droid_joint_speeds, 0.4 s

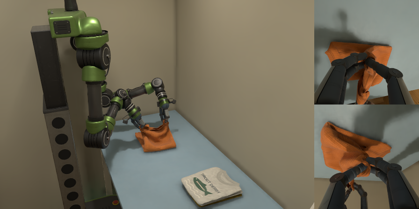R joints -57 -17 125 -46 -106 -63, 335 -15 916, 36 21 -91, -43 90 4, 0, tips 0 -7 141, 12 7 144, -12 8 144. L joints -16 9 99 49 -88 113, 496 -17 917, 0 -21 -98, 0 -98 21, 0, tips 0 5 140, 12 -7 144, -12 -6 144. Torso joints 678. Base. Camera -73 -1442 1693, 31 86 -39, 93 -35 -3

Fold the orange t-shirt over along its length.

[-0.11, 0.15, -0.32, 0.08, 0.02, 0.32, 1.00, 0.000, 0.000, 0.000, 0.000, 0.000, 0.000, 0.000, 0.000, 0.000, 0.21, -0.08, -0.12, 0.11, -0.02, -0.28, 1.00, 0.000, 0.000, 0.000, 0.000, 0.000, 0.000, 0.000, 0.000, 0.000, 0.000, 0.000, 0.000, 0.000]
